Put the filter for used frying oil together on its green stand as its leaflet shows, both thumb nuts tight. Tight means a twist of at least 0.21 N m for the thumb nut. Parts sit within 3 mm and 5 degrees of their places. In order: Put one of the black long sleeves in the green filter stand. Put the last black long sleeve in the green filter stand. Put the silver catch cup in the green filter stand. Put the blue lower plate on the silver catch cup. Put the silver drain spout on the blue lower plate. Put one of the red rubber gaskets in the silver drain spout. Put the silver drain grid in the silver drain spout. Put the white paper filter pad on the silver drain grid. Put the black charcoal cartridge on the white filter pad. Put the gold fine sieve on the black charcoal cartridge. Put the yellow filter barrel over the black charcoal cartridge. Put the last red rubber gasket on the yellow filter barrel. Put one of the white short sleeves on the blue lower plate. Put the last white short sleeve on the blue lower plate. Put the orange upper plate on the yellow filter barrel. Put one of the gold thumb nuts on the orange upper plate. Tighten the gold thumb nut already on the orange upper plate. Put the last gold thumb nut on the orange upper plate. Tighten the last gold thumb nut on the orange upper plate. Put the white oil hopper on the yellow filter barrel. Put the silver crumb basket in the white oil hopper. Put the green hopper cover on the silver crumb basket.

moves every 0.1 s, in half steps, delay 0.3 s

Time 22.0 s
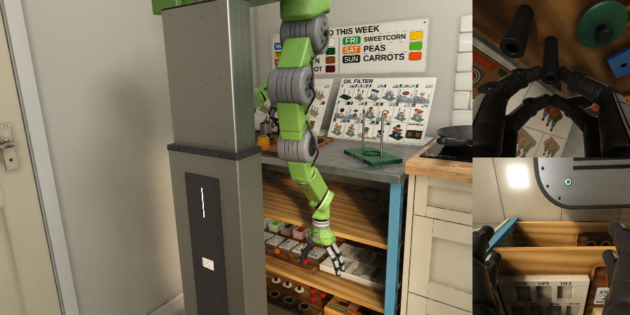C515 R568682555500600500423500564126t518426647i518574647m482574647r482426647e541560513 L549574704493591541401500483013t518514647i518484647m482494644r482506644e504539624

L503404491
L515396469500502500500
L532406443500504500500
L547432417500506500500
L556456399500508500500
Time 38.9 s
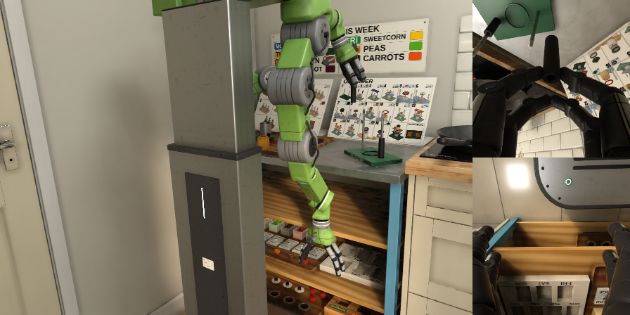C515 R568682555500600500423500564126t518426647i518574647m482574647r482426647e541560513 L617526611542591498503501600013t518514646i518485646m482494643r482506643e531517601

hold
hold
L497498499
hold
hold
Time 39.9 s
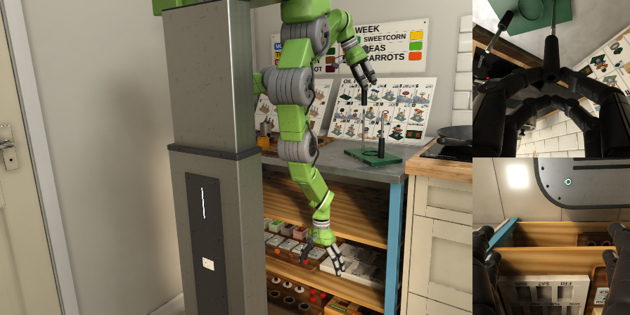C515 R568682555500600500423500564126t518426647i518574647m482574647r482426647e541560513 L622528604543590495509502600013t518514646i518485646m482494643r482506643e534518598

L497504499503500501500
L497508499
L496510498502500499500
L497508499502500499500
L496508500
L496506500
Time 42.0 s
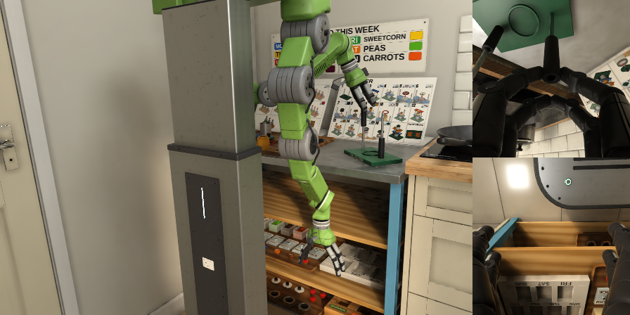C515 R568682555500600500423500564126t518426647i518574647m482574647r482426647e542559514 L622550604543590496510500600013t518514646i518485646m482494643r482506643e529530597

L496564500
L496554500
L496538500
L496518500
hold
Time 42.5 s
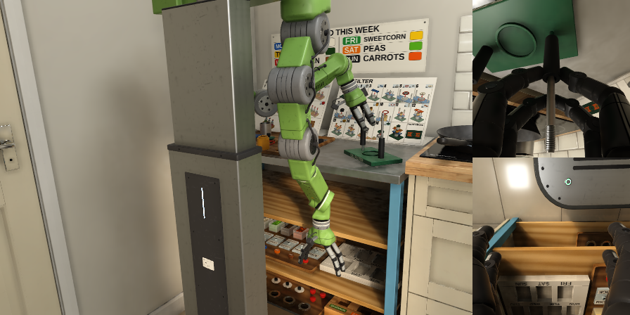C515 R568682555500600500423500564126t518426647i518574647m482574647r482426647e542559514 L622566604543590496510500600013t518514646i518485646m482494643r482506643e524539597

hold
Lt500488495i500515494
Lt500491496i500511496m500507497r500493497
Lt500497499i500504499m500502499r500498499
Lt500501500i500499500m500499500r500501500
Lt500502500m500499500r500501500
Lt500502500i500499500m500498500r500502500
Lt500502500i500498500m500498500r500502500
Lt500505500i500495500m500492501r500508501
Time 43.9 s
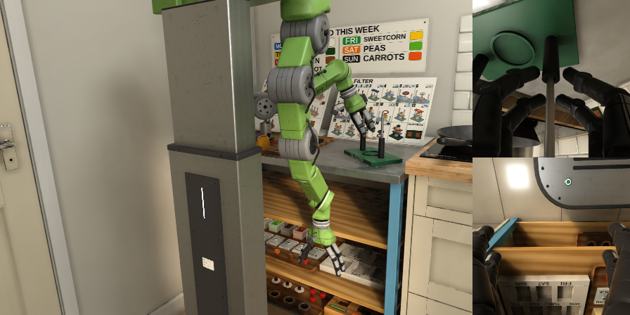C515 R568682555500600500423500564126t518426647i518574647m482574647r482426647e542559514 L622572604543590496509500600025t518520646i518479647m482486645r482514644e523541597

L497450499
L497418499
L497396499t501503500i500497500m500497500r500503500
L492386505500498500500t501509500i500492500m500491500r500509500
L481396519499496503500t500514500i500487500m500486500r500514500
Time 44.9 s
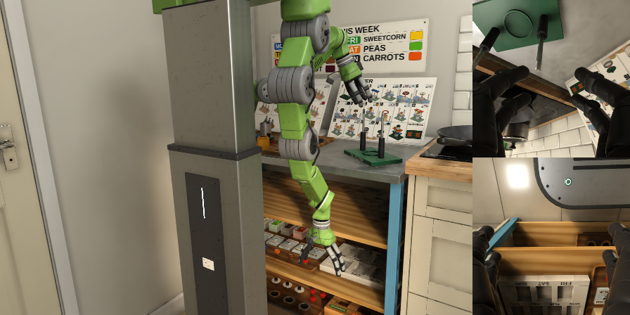C515 R568682555500600500423500564126t518426647i518574647m482574647r482426647e542559514 L618543609542591498506500600051t518534646i518467647m482467647r482533646e527527599

Re500498500 L421526599499474513500e468512532
L422526600499476513500
L422526600497476514500
L420524602497474514500
L422526600498474511500
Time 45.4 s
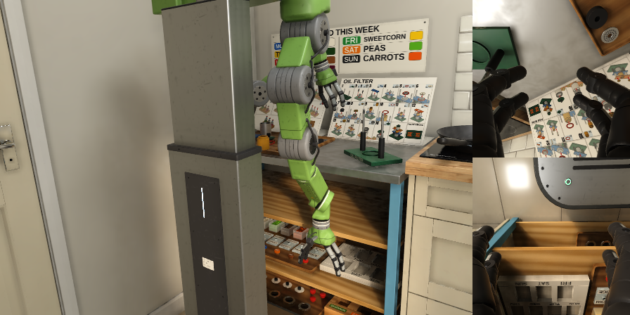C515 R568682555500600500423500564126t518426647i518574647m482574647r482426647e542559514 L597550637532595506482500598057t519537646i518464647m482463647r482537646e517530607

L423524598498476511500
L423524598496476512500
L424522599496476512500
L424524599498476511500
Re500498500 L424522599497476509500e488502548
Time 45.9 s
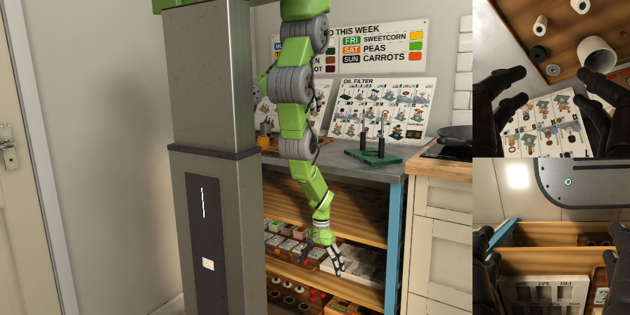C515 R568682555500600500423500564126t518426647i518574647m482574647r482426647e542559514 L578556661521597508463501593057t519537646i518464647m482463647r482537646e510531616

L423522598495476510500
L423522598495476510500
L425522598497476509500
L425524598495474508500
L426522596495476508500
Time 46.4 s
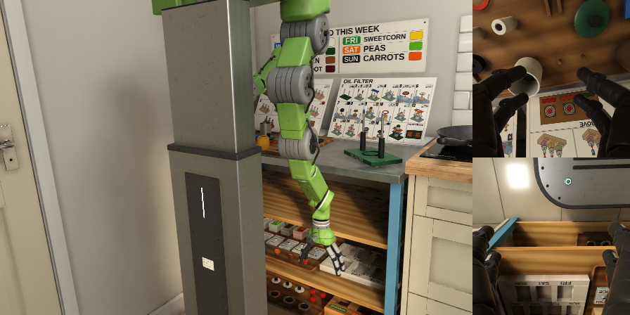C515 R568682555500600500423500564126t518426647i518574647m482574647r482426647e542559514 L556563689509599506442501582057t519537646i518463647m482463647r482537646e506529628

L436518582495480508500
L452512562496484505500
L468508542499488503500
L477504527501492502500
L489502512
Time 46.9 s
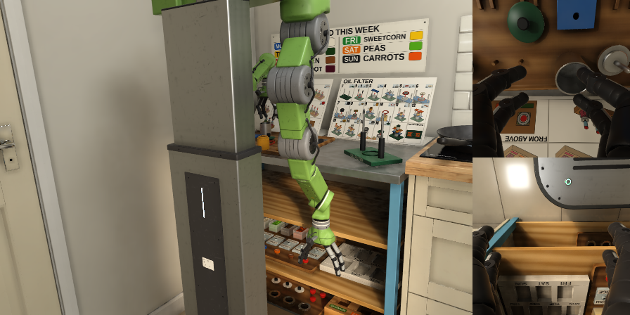C515 R568682555500600500423500564126t518426647i518574647m482574647r482426647e542559514 L539568711502600501428501569057t519537646i518463647m482463647r482537646e503524645

hold
hold
hold
hold
hold
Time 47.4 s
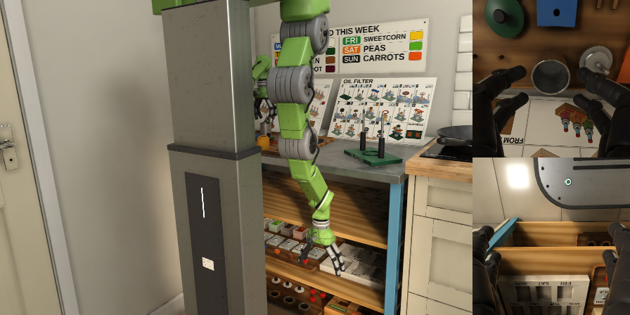C515 R567682555500600500423500564126t518426647i518574647m482574647r482426647e542559514 L534570718500600500424500565057t519537646i518463647m482463647r482537646e502522650

L501498497
hold
L501498497
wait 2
L500514500
L500528500
L500532500
L500528500
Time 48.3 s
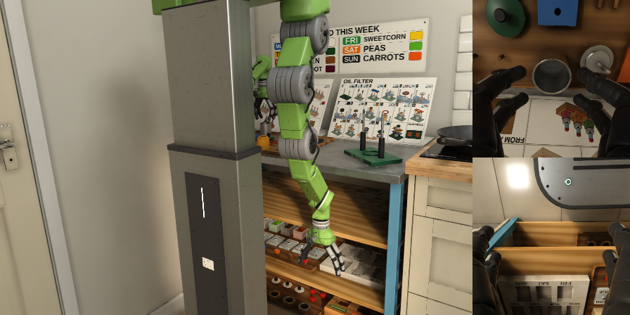C515 R567682555500600500423500564126t518426647i518574647m482574647r482426647e542559514 L534570718500600500424500565057t519537646i518463647m482463647r482537646e502522650

L499526498
L499524498
L500514496
L501504497
hold
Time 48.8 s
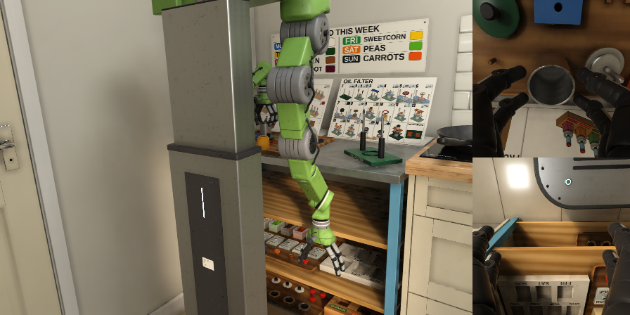C515 R568682555500600500423500564126t518426647i518574647m482574647r482426647e542559514 L535578719500600500424500565057t519537646i518463647m482463647r482537646e502525649

Lt500497500i500503500m500503500r500497500
Lt500492500i500508500m500508500r500492500
Lt500488500i500512500m500512500r500488500
Lt500498500i500504500m500504500r500497500
Lt500495499i500509498m500509498r500492498
Lt500490497i500516495m500516495r500485496
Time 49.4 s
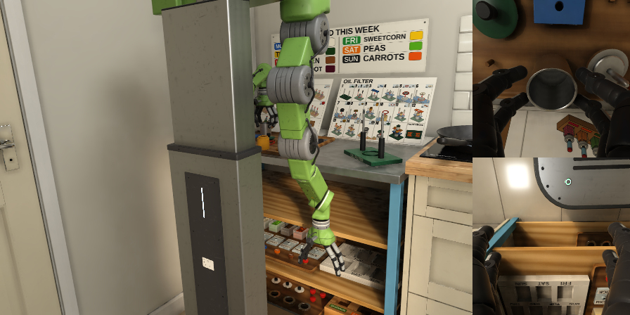C515 R567682555500600500423500564126t518426647i518574647m482574647r482426647e542559514 L535580719500600500424500565054t519535646i518465647m482465647r482535646e502527649

Lt500486496i500519494m500519494r500481494
Lm500517495r500482495
hold
hold
hold
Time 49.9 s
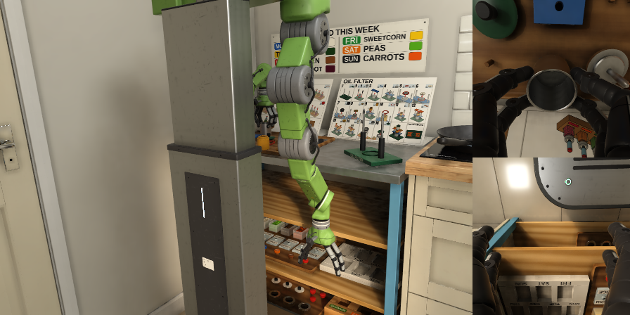C515 R568682555500600500423500564126t518426647i518574647m482574647r482426647e542559514 L535580719500600500424500565040t519529646i518472646m482473646r482529646e502527649

L499468498
L499436498
L502402496
L504388488e508442505
Re500502500 L518386469e512434492
Re499506498 L535402444498498501500e515428471
L552432419
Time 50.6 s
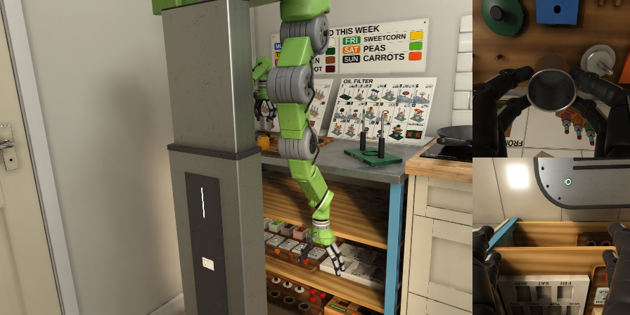C515 R567682555500600500423500564126t518426647i518574647m482574647r482426647e542559514 L535572719500600500424500565040t519528646i518472646m482473646r482528646e502521650

L563458402498496501500
L567478394
L569482393498496501500
L569482393497496499500
L569482393496496500500e522490450
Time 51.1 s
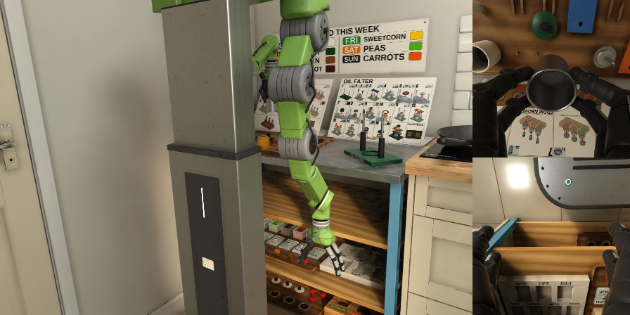C515 R567682555500600500423500564126t518426647i518574647m482574647r482426647e542559514 L543549706500600501423500564040t519528646i518472646m482473646r482528646e505508641

L569484393e524494453
L569484396497496499500e526496455
L569482393e527494457
L569484393498496501500
L567484394498496501500e532488460
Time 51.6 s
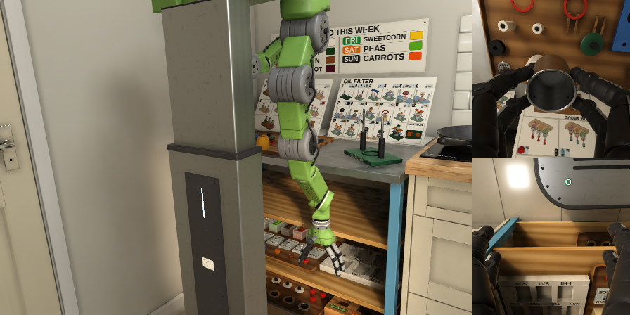C515 R568682555500600500423500564126t518426647i518574647m482574647r482426647e542559514 L561544680500600500421500561040t519528646i518472646m482473646r482528646e510506626

L567482394497496499500
L566482395
L567482397499496498500
L566484395e544488465
L566482395497496499500e547490465
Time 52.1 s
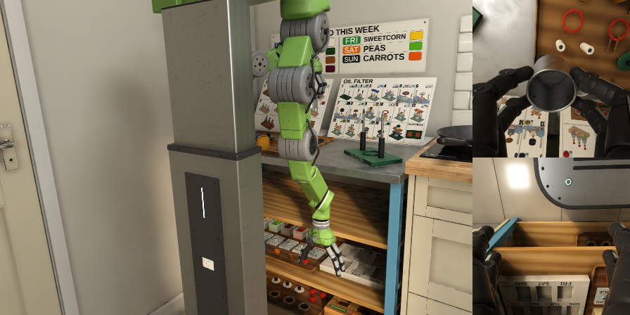C515 R568682555500600500423500563126t518426647i518574647m482574647r482426647e541559514 L581540650500600500418500558040t519528646i518472646m482473646r482528646e518504615

L567482397
L565482398499496498500
L564482397
L564482397499496498500
L565486398e558488458
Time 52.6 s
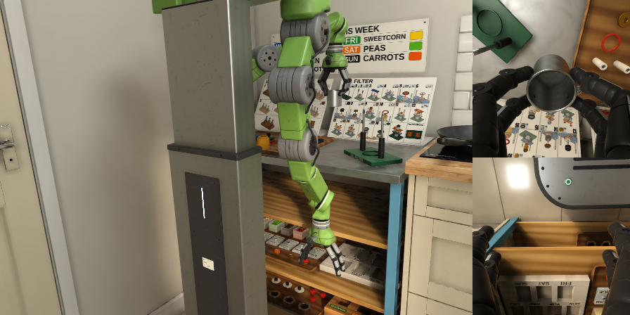C515 R568682555500600500423500564126t518426647i518574647m482574647r482426647e541560514 L599535624499600499417500555040t519528646i518472646m482473646r482528646e529499605

Re502498503 L563498402499496498500e557502456
L553534416e544518462
L540570436500498496500
L520604465500498496500
L507614488
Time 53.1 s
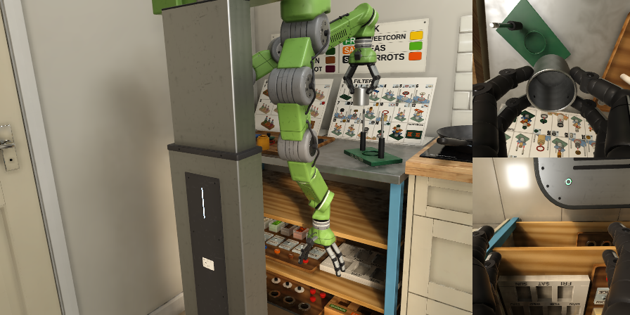C515 R568682555500600500423500564126t518426647i518574647m482574647r482426647e541560513 L614533600499600499415499553040t519528646i518472646m482473646r482528646e543494594

L497622502
L495616503
L497594502
L497566502
L498534504499498498500
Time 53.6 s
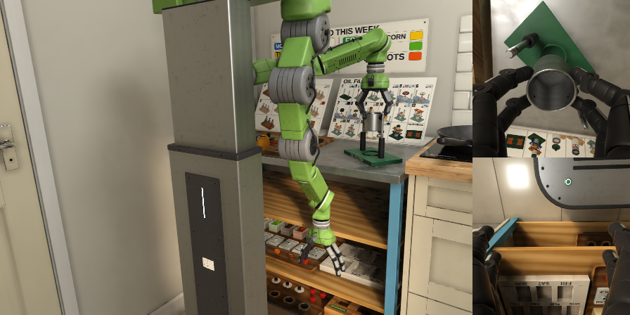C515 R568682555500600500423500563126t518426647i518574647m482574647r482426647e541560514 L622558588499600499414500551040t519528646i518472646m482473646r482528646e546509589

hold
L497498502
hold
L497498499502500499500
L497504499
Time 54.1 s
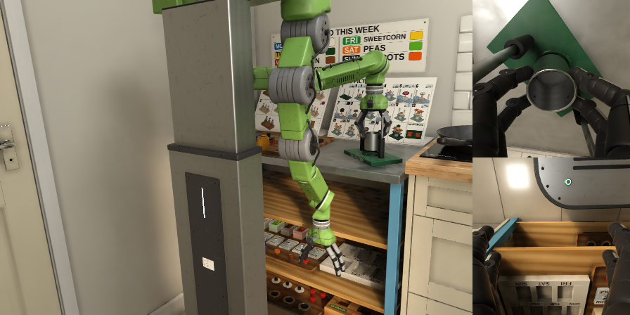C515 R568682555500600500423500564126t518426647i518574647m482574647r482426647e541560514 L622573588500600498414501550040t519528646i518472646m482473646r482528646e545517590

L496510500504500500500
L497512502
L498510501
L497510499
L497508499
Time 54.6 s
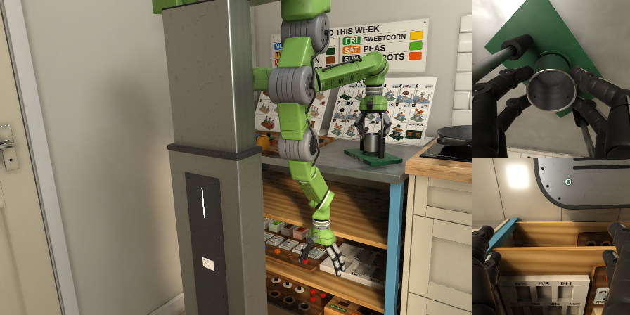C515 R568682555500600500423500564126t518426647i518574647m482574647r482426647e541560514 L622574588500600500414500550040t519528646i518472646m482473646r482528646e545518589

L497506499
L497504499
hold
Li501517495m501516495r501483495
hold
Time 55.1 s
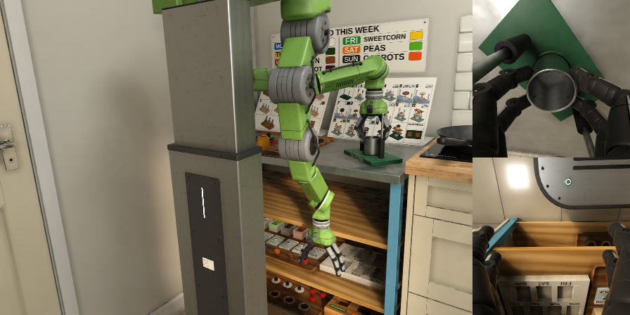C515 R568682555500600500423500564126t518426647i518574647m482574647r482426647e541560514 L622577588500600500414500550040t519528646i518472646m482473646r482528646e545519589

hold
Lt500494498i501509498m501508498r501491498
Lt500499500i500501500m500500501r500500501
Lt500501500i500499500m500499500r500501500
Lt500502500i500499500m500499500r500501500
Lt500502500i500498500m500498500r500502500
Lt500503500i500498500m500498500r500502500
Lt500506500i500493500m500492500r500507500
Lm500493500
Lm500495500
Lr500502500
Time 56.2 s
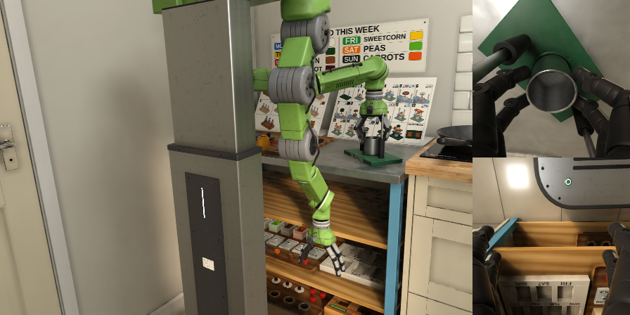C515 R568682555500600500423500564126t518426647i518574647m482574647r482426647e541560514 L622577588500600500414500550046t519531646i518469646m482470646r482531646e545519589

L496484500
L496462500
L498434501e504472502
L497410499e512460500
L497396499
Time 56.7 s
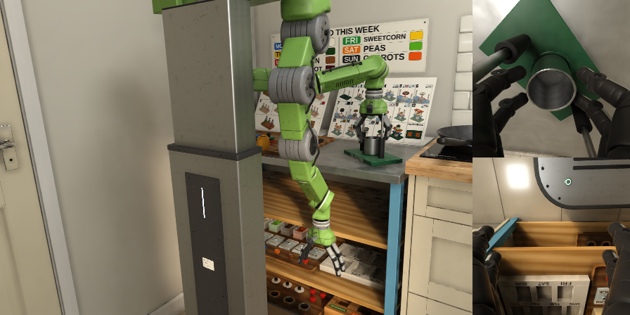C515 R568682555500600500423500564126t518426647i518574647m482574647r482426647e541560514 L622575588500600500414500550057t519536646i518463646m482463646r482537646e545519589

L497394499
L497408499
L497426499
L496454500
hold
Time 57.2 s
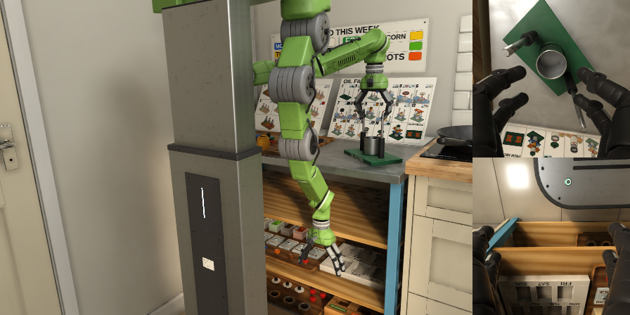C515 R568682555500600500423500564126t518426647i518574647m482574647r482426647e542559514 L622552588501600500414500550057t519536646i518463646m482463646r482537646e546509589

L497494499
hold
L497498499
hold
hold
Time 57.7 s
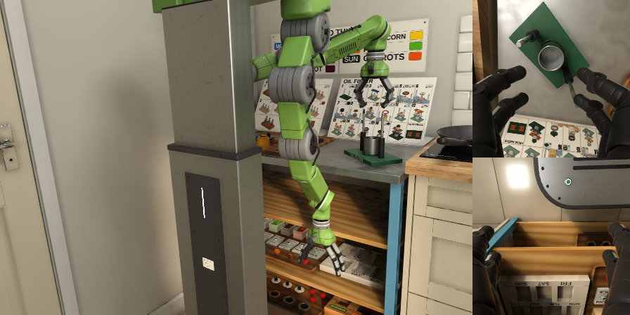C515 R568682555500600500423500564126t518426647i518574647m482574647r482426647e542559514 L622544588500600500414500550057t519536646i518463646m482463646r482537646e547500589

L494498502
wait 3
Lt499502501i500498501m500498501r500501501
Lt499510503i500490503m500490503r500510503
Lt500521504i500477503m500477503r500522503
Lt500530500i500469500m500469500r500531500
L496498500t500526497i500473497m500473497r500527497
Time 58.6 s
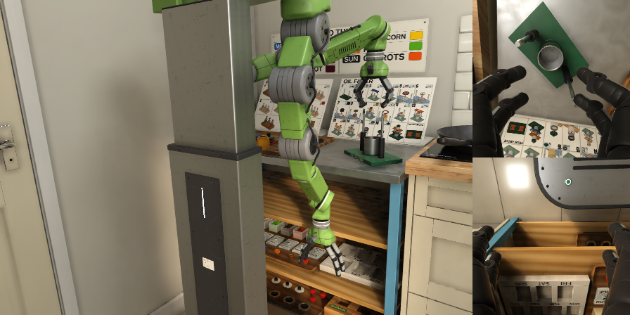C515 R568682555500600500423500564126t518426647i518574647m482574647r482426647e542559514 L622544589500600500414500550058t519537646i518463646m482463647r482537646e547500589

Lt500516497i500484497
Lt500507498r500507498
hold
Lt500501500
hold
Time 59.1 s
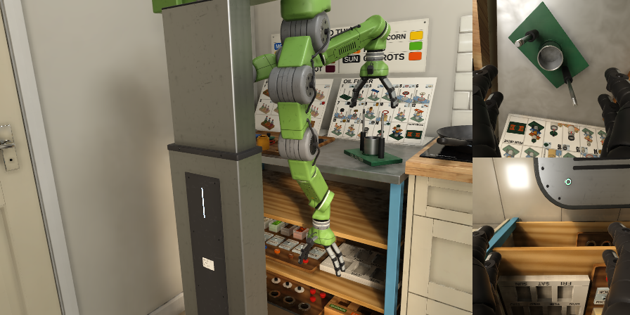C515 R568682555500600500423500564126t518426647i518574647m482574647r482426647e542559514 L622544589500600500414500550126t518572647i518428647m482428647r482572647e547501589

L491498508t500491500i500505500m500505500r500494500
L477498527500502500500t500487500i500511500m500511500r500489500
L459500550t500489500i500512500m500512500r500488500
L441500574499502498500t500492500i500511500m500511500r500489500
L430498591499504498500t500494500i500511500m500511500r500489500
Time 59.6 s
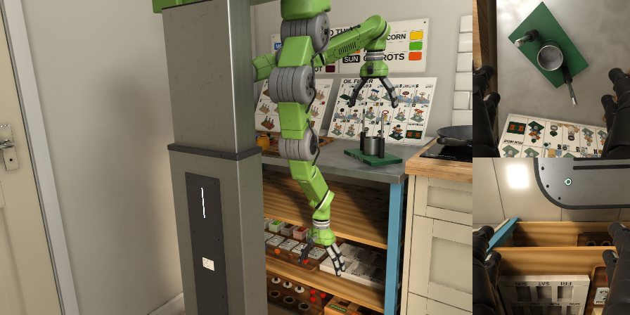C515 R568682555500600500423500564126t518426647i518574647m482574647r482426647e542559514 L621544589500600500414500550126t518574647i518426647m482426647r482574646e546501590

L425498598500504500500t500495500i500511500m500511500r500488500
L424500599503504501500t500495500i500511500m500511500r500489500
Re500502500 L424500599503504501500t500494499i500511498m500511497r500488497e441504538
L422500600t500493500i500511494m500512494r500488493
L422502600500504500500t500492500i500507496m500506497r500494497
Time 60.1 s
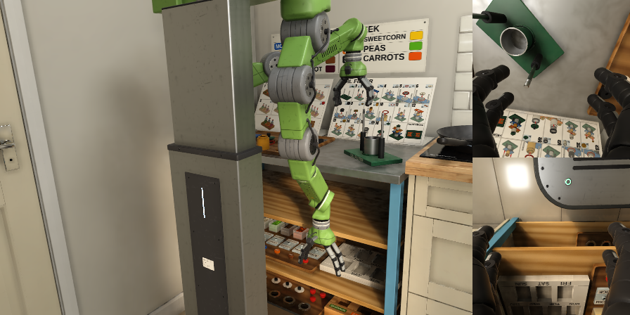C515 R568682555500600500423500563126t518426647i518574647m482574647r482426647e542559514 L607544608502600500415502553095t518557647i518446647m482446647r482554647e533506598

L418508598t500491498i500505494m500505495r500496495
L416514595501504502500t500491494m500502496
Re500498500 L414520591503504501500t500496497i500503499m500503499r500497499e454534528
L413526587502504499500t500492501i500513496m500513496r500487496e453540523
Re499500498 L411534584502504499500t500498497i500500499m500500499r500501499e453542523
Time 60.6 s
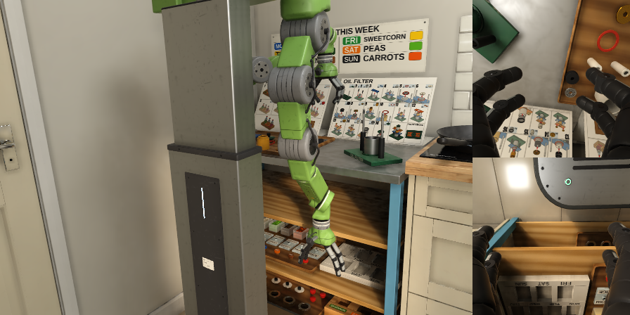C515 R568682555500600500423500564126t518426647i518574647m482574647r482426647e542559514 L588545634504600500417503556069t518545646i518460642m482460642r482539642e518510607

L408538579t500495499i500504499m500504499r500496499
L407544574501504502500t500502497i500493501m500493501r500507501
L409550569501504502500t500501497
L409554566502504499500
L408554564
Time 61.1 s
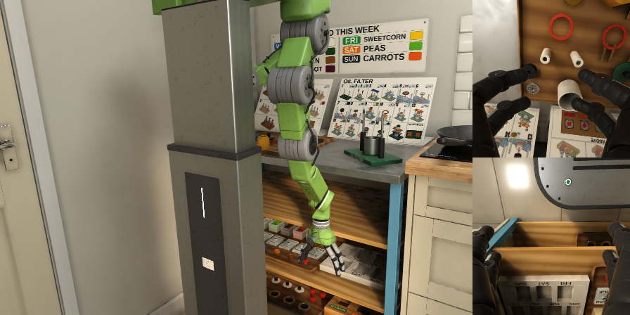C515 R568682555500600500423500564126t518426647i518574647m482574647r482426647e541559514 L567551654505600501419503558053t518537642i518467638m482468638r482533638e505519613

L407554563502502499500e458532506
Re501496502 L407554563503504501500e462526508
Re501496502 L408554564503504501500e466526510
L410554563502504499500
L413550561502504499500
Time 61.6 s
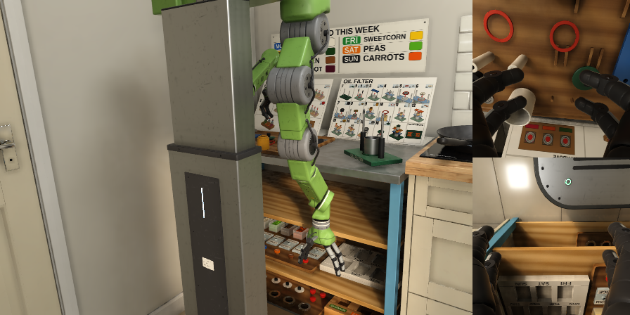C515 R568682555500600500423500564126t518426647i518574647m482574647r482426647e542559514 L542566674506600501421504561059t518538639i518462639m482463639r482538639e494531616

L418548558
L432540549503502501500
L452528533
L473514517
L489504505503500501500
